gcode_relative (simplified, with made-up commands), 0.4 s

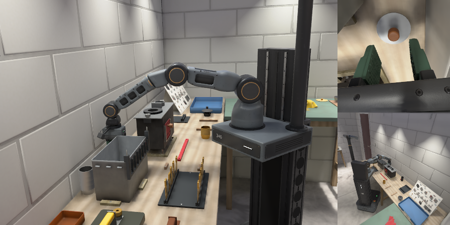R 556 -353 85, 0 0 -100, 71 -71 0, 45. Base. Camera 1008 897 594, -50 -83 -26, -85 53 -4

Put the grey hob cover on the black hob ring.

G91 G1 X-0.1 Y0.0 Z-6.3
